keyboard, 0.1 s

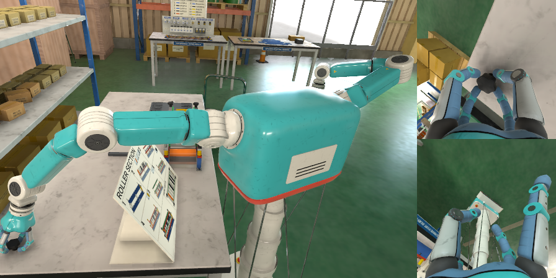R 549 518 1235, -1 100 0, 34 1 -94, 32, tips 0 -23 123, 92 0 112, 0 23 123, -94 0 111. L -555 715 545, -32 92 -22, 13 28 95, 35, tips 0 24 123, 23 0 123, 0 -24 123, -26 0 123. Base. Camera 1586, 3 49 87, 100 -6 0

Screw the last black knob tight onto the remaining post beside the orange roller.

L> x8 thumb 0 -1 0 index -1 0 0 middle 0 1 0 ring 1 0 0
